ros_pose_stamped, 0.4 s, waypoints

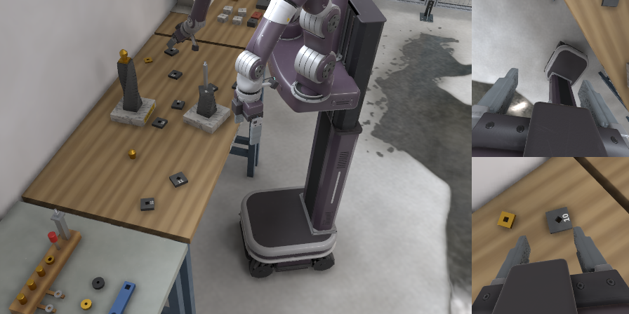R 483 -548 92, 42 -52 -74, -78 -63 0, 68. L 302 357 323, 1 0 -100, 29 -96 0, 94. Base. Camera 496 1361 1224, -11 -70 -71, -99 14 2
right_pose: {position: {x: 0.4832, y: -0.5478, z: 0.0917}, orientation: {x: 0.842, y: -0.402, z: 0.324, w: 0.156}}
right_gripper: {position: 0.0683}
left_pose: {position: {x: 0.3023, y: 0.3571, z: 0.3228}, orientation: {x: 0.989, y: 0.149, z: 0.004, w: 0.001}}
left_gripper: {position: 0.0940}
base: {forward: 0.0000, left: 0.0000, turn_left: 0.000}

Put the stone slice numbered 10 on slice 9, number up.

right_pose: {position: {x: 0.5028, y: -0.6008, z: 0.0357}, orientation: {x: 0.857, y: -0.369, z: 0.331, w: 0.143}}
left_pose: {position: {x: 0.3023, y: 0.3570, z: 0.3227}, orientation: {x: 0.989, y: 0.149, z: 0.003, w: 0.000}}
base: {forward: -0.0001, left: 0.0000, turn_left: 0.000}
